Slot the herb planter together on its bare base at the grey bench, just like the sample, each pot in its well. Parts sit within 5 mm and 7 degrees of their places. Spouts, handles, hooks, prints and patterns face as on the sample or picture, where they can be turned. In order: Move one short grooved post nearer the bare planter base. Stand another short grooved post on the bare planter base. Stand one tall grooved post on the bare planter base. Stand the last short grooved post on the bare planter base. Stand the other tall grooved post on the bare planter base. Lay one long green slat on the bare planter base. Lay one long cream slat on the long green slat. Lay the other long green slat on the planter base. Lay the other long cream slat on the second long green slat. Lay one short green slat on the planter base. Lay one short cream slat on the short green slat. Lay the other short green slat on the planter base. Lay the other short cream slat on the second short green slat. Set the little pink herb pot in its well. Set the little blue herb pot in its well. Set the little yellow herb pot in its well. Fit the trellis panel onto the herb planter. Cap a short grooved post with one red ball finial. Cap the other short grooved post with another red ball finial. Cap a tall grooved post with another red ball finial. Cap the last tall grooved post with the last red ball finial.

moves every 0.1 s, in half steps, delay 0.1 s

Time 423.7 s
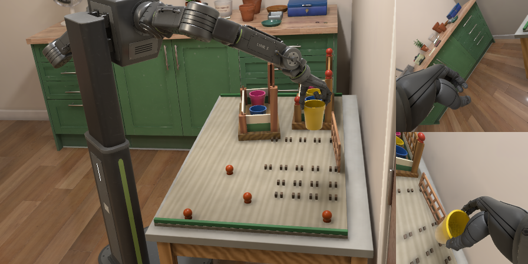C524 R580647626501600500593500536063t515501605i518578606m504576606r492534555l482533550e497570594 L399657832498600502448501415016t512475605i520447606m505446605r492466556l482467550e340623755

R508478635502466499500
R503482635500466500500
R501484636502468499500
R497486636502470499500
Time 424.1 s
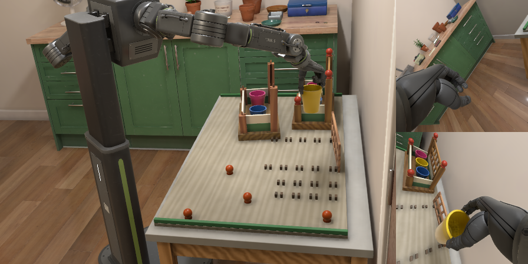C524 R581644647500600500585500553063t515501605i518578606m504576606r492534555l482533550e502575597 L399657832498600502448500415016t512475605i520447606m505446605r492466556l482467550e340623755

R492490636502474499500
R486496636500480500500
R481500635500484500500e549546552
R476504634502488499500e550542561
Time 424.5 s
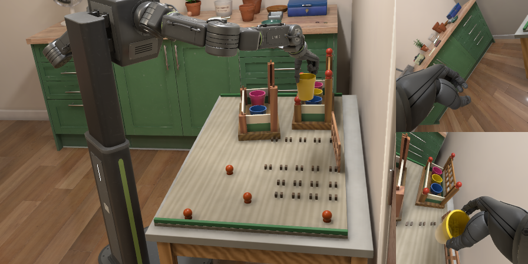C524 R580642674500600501574500567063t515501605i518578606m504576606r492534555l482533550e513587607 L399657832498600502448500415016t512475605i520447606m505446605r492466556l482467550e340623755

R471508632
R466514631
R462518628500498500500
R456524624
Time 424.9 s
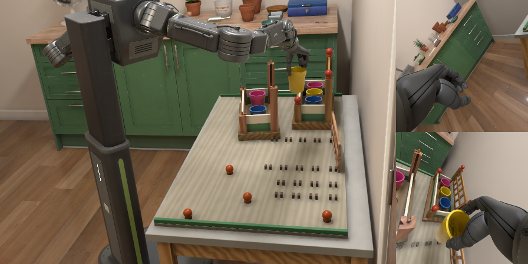C524 R576645698500600501571499570063t515501605i518578606m504576606r492534555l482533550e522595619 L399657832498600502448500415016t512475605i520447606m505446605r492466556l482467550e340623755

R448532621
R440538614
R433544608
R425552599
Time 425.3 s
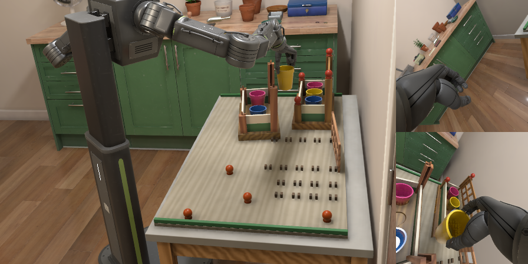C524 R567651720500600501571500571063t515501605i518578606m504576606r492534555l482533550e526605633 L399657832498600502448500415016t512475605i520447606m505446605r492466556l482467550e340623755

R418558589
R413562578e494552562
R414562566e490548555
R429552551
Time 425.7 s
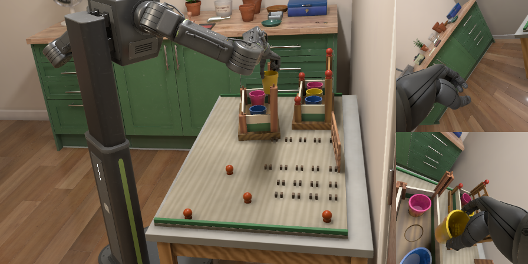C524 R553661736500600501571499571063t515501605i518578606m504576606r492534555l482533550e526614645 L399657832498600502448500415016t512475605i520447606m505446605r492466556l482467550e340623755

R447536533
R470518516
hold
R497500499502500499500
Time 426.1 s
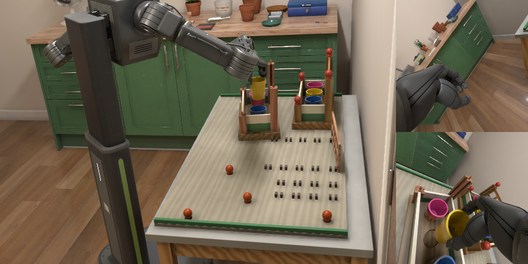C524 R544668742500600501571499571063t515501605i518578606m504576606r492534555l482533550e524618649 L399657832498600502448500415016t512475605i520447606m505446605r492466556l482467550e340623755

hold
hold
hold
hold
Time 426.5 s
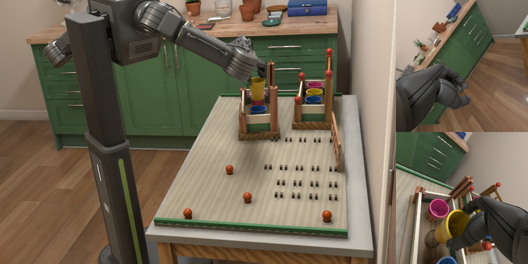C524 R544668742501600501571499571063t515501605i518578606m504576606r492534555l482533550e524619649 L399657832498600502448500415016t512475605i520447606m505446605r492466556l482467550e340623755

hold
R498498496
R497498495
hold
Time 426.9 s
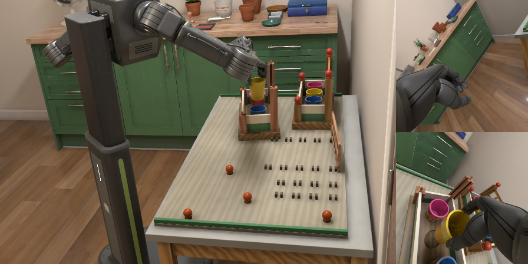C524 R544668742501600501571499571063t515501605i518578606m504576606r492534555l482533550e524619649 L399657832498600502448500415016t512475605i520447606m505446605r492466556l482467550e340623755

hold
hold
R499518498
R499542498498500501500
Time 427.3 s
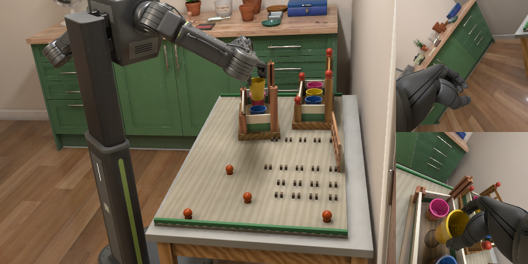C524 R544668742501600501571499571063t515501605i518578606m504576606r492534555l482533550e524619649 L399657832498600502448500415016t512475605i520447606m505446605r492466556l482467550e340623755

R498566496
R498578496
R498580496
R497576499
